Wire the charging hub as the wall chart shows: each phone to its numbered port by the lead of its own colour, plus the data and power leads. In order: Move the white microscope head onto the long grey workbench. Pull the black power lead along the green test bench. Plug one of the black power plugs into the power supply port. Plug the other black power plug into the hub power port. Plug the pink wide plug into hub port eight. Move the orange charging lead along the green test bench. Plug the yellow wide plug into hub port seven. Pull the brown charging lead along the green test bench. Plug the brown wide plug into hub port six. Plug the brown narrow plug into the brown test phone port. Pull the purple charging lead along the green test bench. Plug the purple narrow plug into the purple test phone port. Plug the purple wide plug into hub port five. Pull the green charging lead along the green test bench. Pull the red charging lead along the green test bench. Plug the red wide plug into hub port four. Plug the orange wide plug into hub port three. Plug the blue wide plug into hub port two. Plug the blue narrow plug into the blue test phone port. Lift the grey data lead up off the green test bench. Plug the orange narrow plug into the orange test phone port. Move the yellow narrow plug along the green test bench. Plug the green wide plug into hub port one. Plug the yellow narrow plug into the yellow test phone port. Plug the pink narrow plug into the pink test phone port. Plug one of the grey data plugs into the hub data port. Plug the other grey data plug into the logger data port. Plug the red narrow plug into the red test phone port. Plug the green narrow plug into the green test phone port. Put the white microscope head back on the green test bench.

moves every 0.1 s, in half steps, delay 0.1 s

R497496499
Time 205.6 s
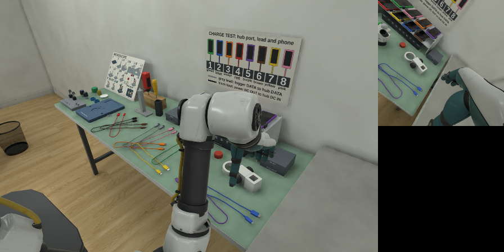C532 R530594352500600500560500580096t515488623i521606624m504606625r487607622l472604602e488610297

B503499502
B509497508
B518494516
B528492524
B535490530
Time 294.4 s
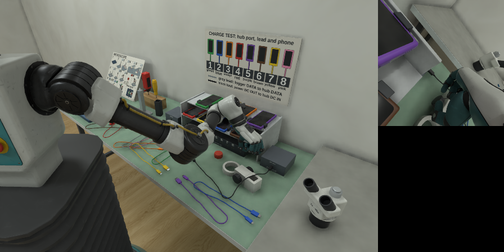C532 R555651438492599485586499450009t518530607i517565608m507544574r490540566l479539559e493602388

R442468553493432504500
R447470550497432502500
R452472547501432502500
R456474546504432502500
R461474543507432503500
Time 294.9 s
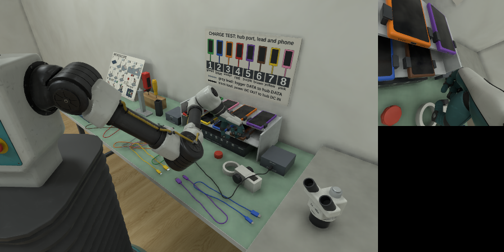C532 R540643452503597477599500510009t518530607i517565608m507544574r490540566l479539559e491605383

R464474540509432503500
R466476539511432505500
R469478537510434508500
R472478538508434509500
R472476538508432512500
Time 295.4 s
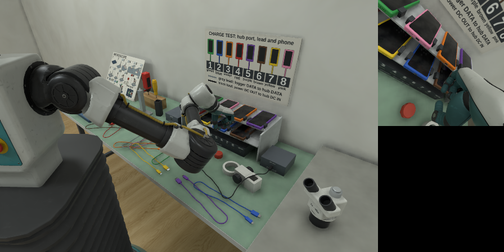C532 R532637463511599488574500567009t518530607i517565608m507544574r490540566l479539559e501593371

R474478537509434513500
R476478535508436516500
R482480534506442516500
R487480530503448515500
R487484528503450515500
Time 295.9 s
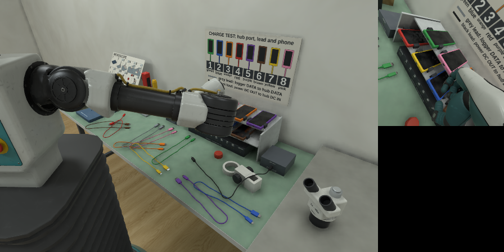C532 R525632473504600498522501597009t518530607i517565608m507544574r490540566l479539559e512568371

R487482528502448513500
R486484526499446513500
R483484526499450513500
R486486522498458511500i500499500
R492490513499476506500
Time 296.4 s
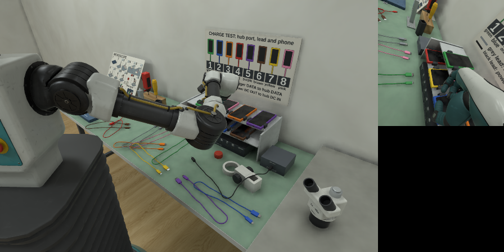C532 R521629480492600498476500597009t518530607i517565608m507544574r490540566l479539559e505584384

R495494503
R498496497500498500500
hold
hold
hold
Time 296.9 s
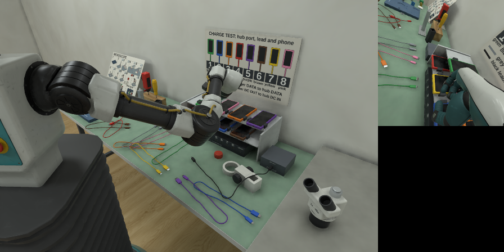C532 R520628482489599496465500594008t518530607i518564608m507544574r490540566l479539559e503587390

hold
hold
R499498496
hold
R499496498
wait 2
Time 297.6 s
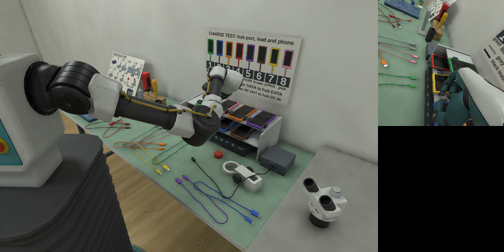C532 R521628482489599496465500594008t518530607i518564608m507544574r490540566l479539559e503587390

B499500503
B495498510
B490495520
B485493531
B481491541
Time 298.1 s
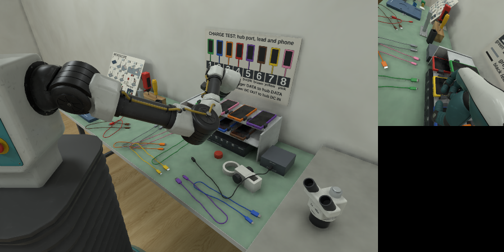C532 R518628485489599495462500593008t518530607i518564608m507544574r490540566l479539559e503587391

B477488550
R496496498 B473485559
B470484566
B467483571
B465482575
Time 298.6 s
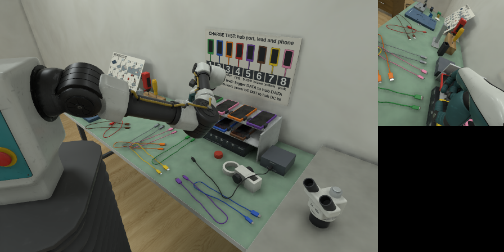C532 R500628495490599493444500583008t518530607i518564608m507544574r490540566l479539559e504587401

B464481578
B464481579
B464480580
B465480577
B467482574
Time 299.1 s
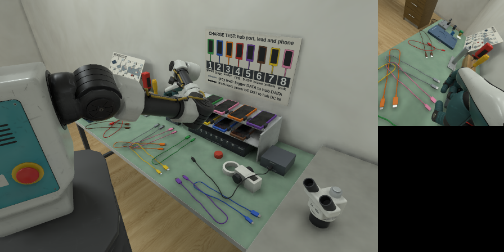C532 R469628503492599491423500563008t518530607i518564608m507544574r490540566l479539559e500587415

B469484569
B472485562
B475487553
B479489545
B483492536
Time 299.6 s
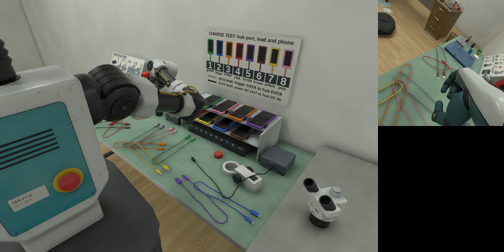C532 R443628504495599489409500542008t518530607i518564608m507544574r490540566l479539559e495587426

B488494526
B493497514
hold
hold
hold
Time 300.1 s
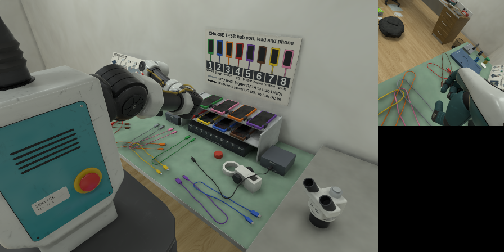C532 R435628502496599489406500535008t518530607i518564608m507544574r490540566l479539559e492587429

hold
hold
hold
hold
hold
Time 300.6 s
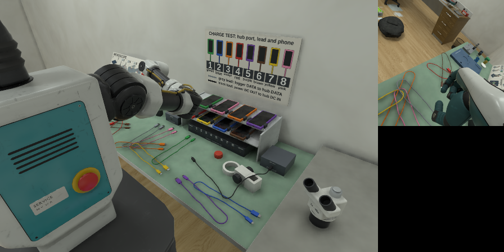C532 R434628503496599489406500535008t518530607i518564608m507544574r490540566l479539559e492587429

R528502496498498501500
R559508492496494501500
R585514487494490502500
R596518482492486503500
R600522474491482504500
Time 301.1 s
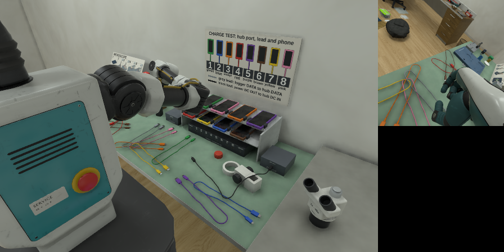C532 R448631501496599485404500529008t518530607i518564608m507544574r490540566l479539559e499581428

R596526467489478502500
R590530459488472501500
R583532452487468502500
R573534447487466502500
R562534445487464499500
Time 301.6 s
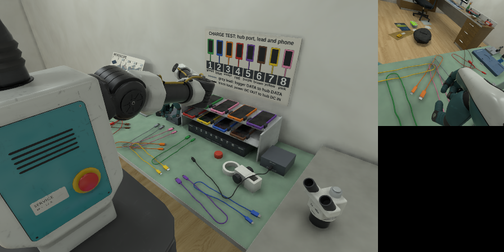C532 R473640491498597475400499506008t518530607i518564608m507544574r490540566l479539559e503576428

R552534441489464498500
R542534441489464498500
R538534441489464495500
R531532441491464497500
R525532440491464497500
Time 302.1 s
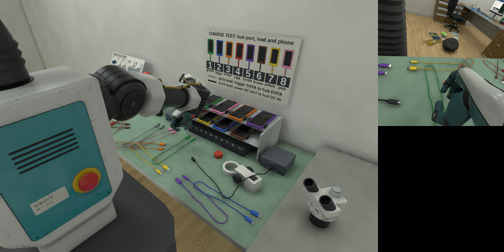C532 R487650477509594467404500473008t518530607i518564608m507544574r490540566l479539559e500582427

R521534438491464494500
R517536438491464494500
R513536441492466496500
R507536450495470496500
R503534462498478497500
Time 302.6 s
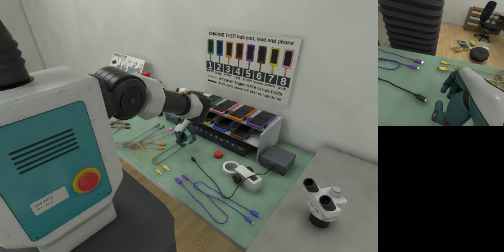C532 R493661462524591465418500443008t518530607i518564608m507544574r490540566l479539559e501588423

R500520478499488498500
R499504491
hold
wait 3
R498494497
hold
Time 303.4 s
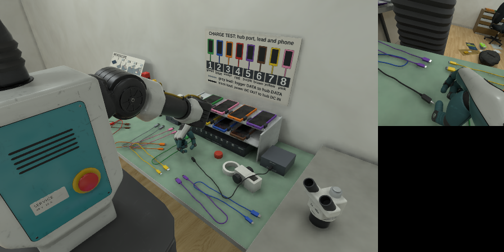C532 R493665459527590466422500437008t518530607i518564608m507544574r490540566l479539559e501592420

hold
R498496497
hold
R493494497500502500500
R476482504500508500500
R454470514503516501500
R430464525504526502500
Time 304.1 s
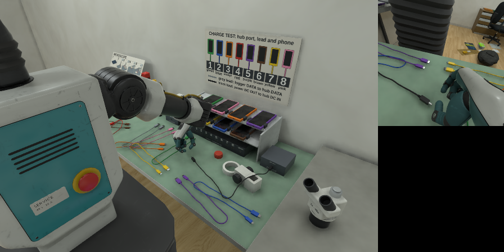C532 R491664459526590465421500439008t518530607i518564608m507544574r490540566l479539559e501591420

R413466529504534502500
R406470532504536502500
R407474533504536502500
R407480533501538502500
R411486533498538501500
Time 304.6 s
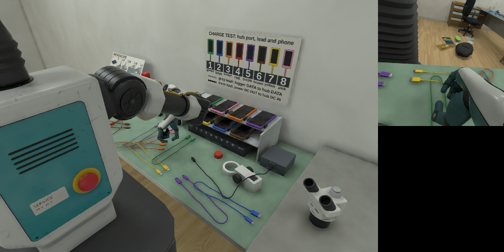C532 R468656467515592462407500464008t518530607i518564608m507544574r490540566l479539559e499590423

R414492533497536499500
R416496532496536498500
R417500531494536499500
R423504529493536500500
R437506525491530501500
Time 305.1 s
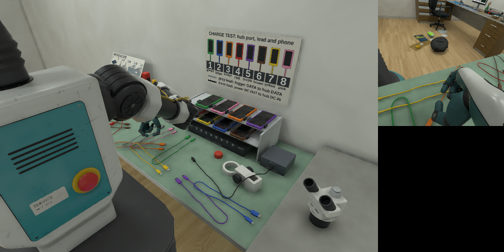C532 R445655477501590456400500498008t518530607i518564608m507544574r490540566l479539559e487596426

R453506517494522502500
R474502508498512501500
hold
hold
hold
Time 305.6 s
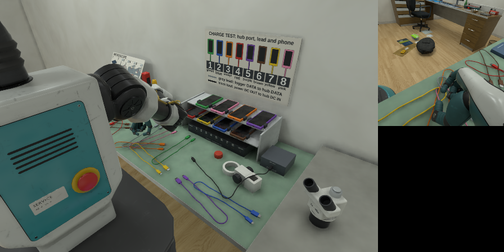C532 R434657481493587452401500515008t518530607i518564608m507544574r490540566l479539559e479598427

hold
hold
R501498497
hold
R501496497
hold
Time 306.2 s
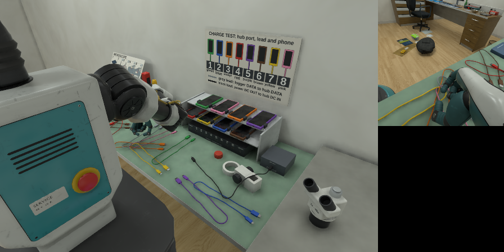C532 R434657481493588452401500515008t518530607i518564608m507544574r490540566l479539559e479598427

hold
B501500497
B502501486
B504501472
B507501458
B509502445
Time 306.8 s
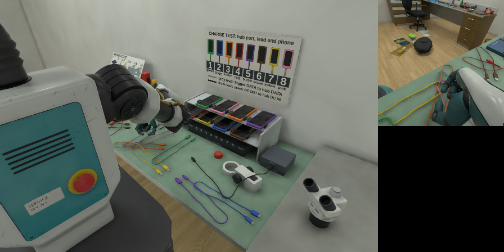C532 R442657481490588453402500521008t518530607i518564608m507544574r490540566l479539559e482598425

B511502437
R499496496 B512502430
B512502427
B512503428
B511502433
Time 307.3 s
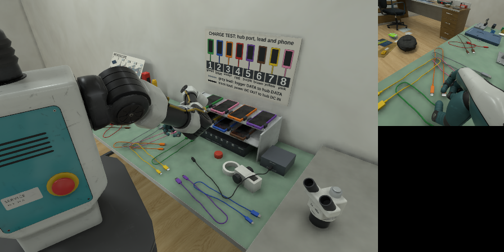C532 R475657477479588457410500544008t518530607i518564608m507544574r490540566l479539559e499598414

B509502440
B508502451
B506501463
B504500478
hold
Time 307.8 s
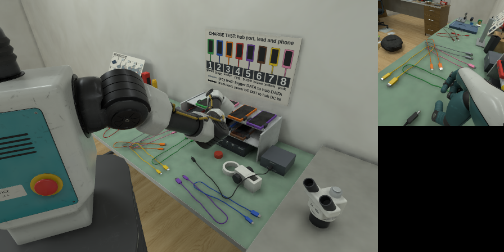C532 R499657469471588462420500560008t518530607i518564608m507544574r490540566l479539559e512598400

hold
hold
hold
hold
R494496494503516498500
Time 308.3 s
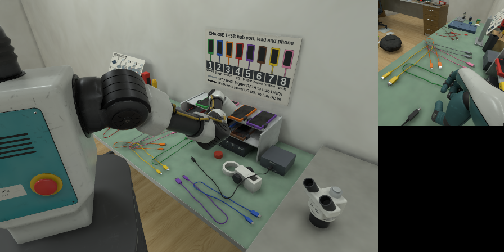C532 R499657468471588462421500561008t518530607i518564608m507544574r490540566l479539559e512598400

R491498489504534495500
R491498482506546494500
R488496479506552494500
R489496476504554495500
R491498475504552495500
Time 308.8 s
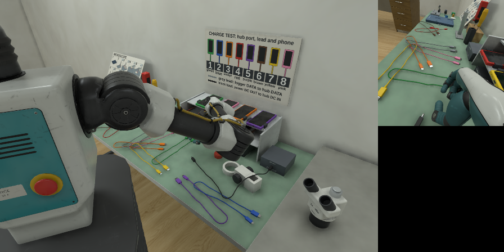C532 R497657466464590477447501585008t518530607i518564608m507544574r490540566l479539559e526595382

R493500476504550495500
R494498477502542496500
R496498479502536499500
R497498481502534499500
R497498481502532499500
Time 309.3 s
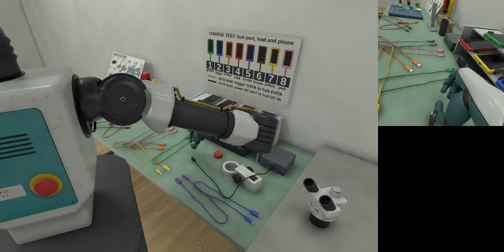C532 R496658460462592494484500599008t518530607i518564608m507544574r490540566l479539559e538581369

R498498479500532500500
R502498477499532498500
R505498475499532498500
R504498473500532500500
R506500472500534500500
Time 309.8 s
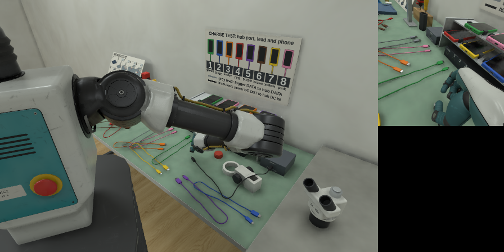C532 R497658455463593505514501599008t518530607i518564608m507544574r490540566l479539559e540578362

R509500470500536500500
R509500467500536500500
R512500463501538502500
R517502457501542502500
R518502452501546502500e505484489
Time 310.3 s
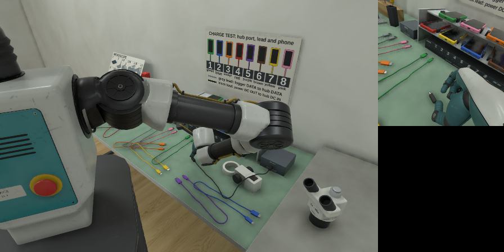C532 R500659446467593518546500589008t518530607i518564608m507544574r490540566l479539559e543571361

R527504443502550503500
R538510427503558505500
R543518423505556504500
R534524436505542504500
R521522460504524502500
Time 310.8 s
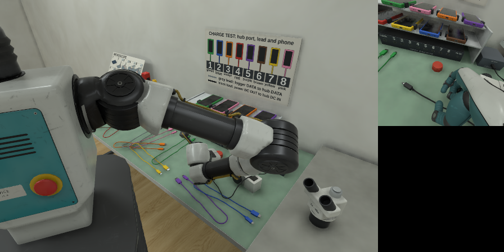C532 R510662429476591535582500557008t518530607i518564608m507544574r490540566l479539559e542575346

R509512484501510502500
hold
hold
hold
hold
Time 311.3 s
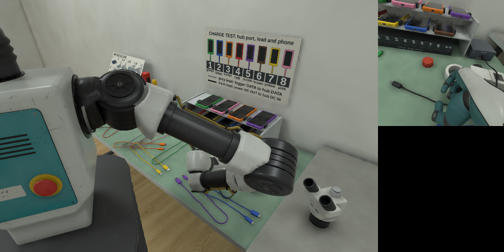C532 R512665426477590538586500551008t518530607i518564608m507544574r490540566l479539559e538581337

hold
R497500502
R496500505
hold
hold
R497498499
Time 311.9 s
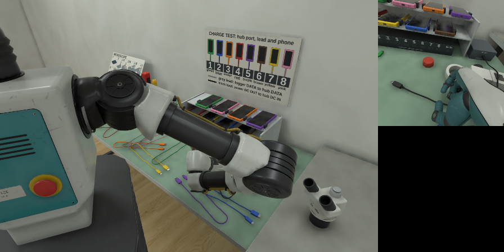C532 R512665426477590538586500551008t518530607i518564608m507544574r490540566l479539559e538582337

R496496501
R481484511499496498500
R462468525496488498500
R438458544495472496500
R421456558494456494500
R420464563497446495500
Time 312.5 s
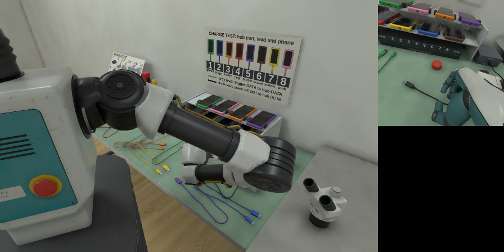C532 R505659431475591533580500560008t518530607i518564608m507544574r490540566l479539559e538582341

R426474562498440497500
R437484557500436500500
R447494550501434502500
R458500542501440502500
R467502537501446502500
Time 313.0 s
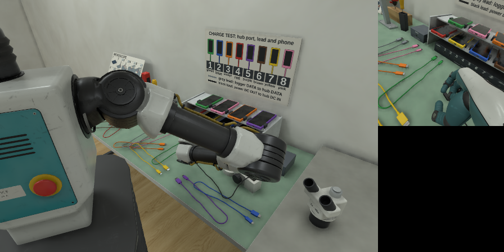C532 R486654445464592514536500593008t518530607i518564608m507544574r490540566l479539559e538586351

R473504532501450504500
R479504530501454504500
R483506528499456503500
R483508526499458503500
R484506520501460504500
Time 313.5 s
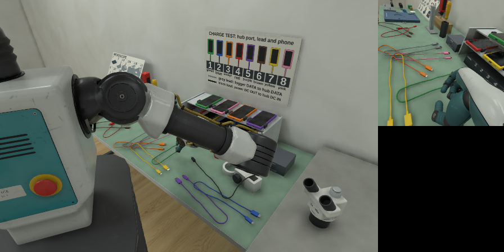C532 R480655453458591496491500600008t518530607i518564608m507544574r490540566l479539559e535590360

R487504513499468503500
R492500506
R496498501500496500500
hold
R499496498
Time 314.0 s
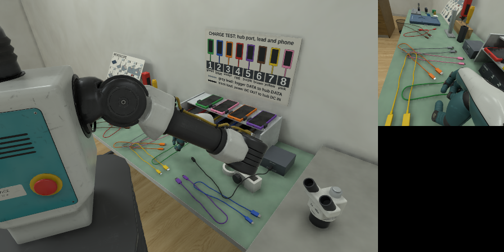C532 R477657456458590486470500595008t518530607i518564608m507544574r490540566l479539559e532594366

B503499504
B511495517
B522489534
B530486547
B531485549
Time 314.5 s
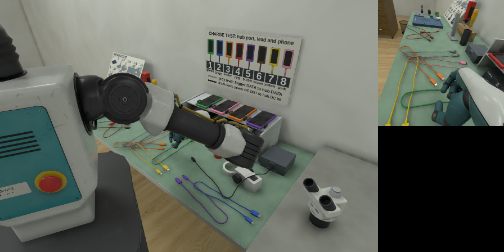C532 R472656463459590485465499594008t518530607i518564608m507544574r490540566l479539559e531594377

B525488540
B514493523
hold
hold
hold
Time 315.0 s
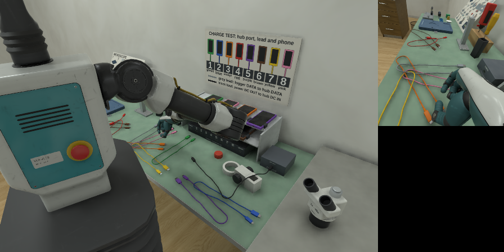C532 R458657482461590479454500589008t518530607i518564608m507544574r490540566l479539559e527593401

hold
hold
hold
hold
hold
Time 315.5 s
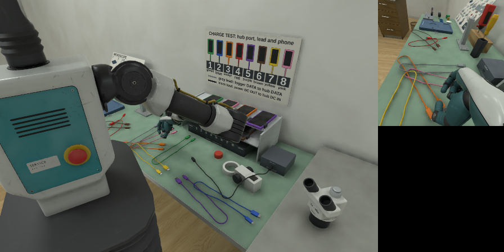C532 R458657481461590480454500589008t518530607i518564608m507544574r490540566l479539559e527594401

hold
R502496496500498500500
R521494491500482500500
R539492483500466500500
R549492477500456500500
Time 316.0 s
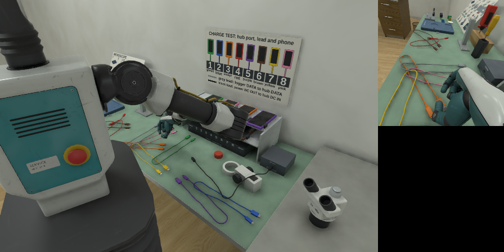C532 R460656480462590478450500586008t518530607i518564608m507544574r490540566l479539559e529590402

R550492474500450500500
R552490470498444501500
R556492465498436501500
R559496458498432501500
R557500452498430501500
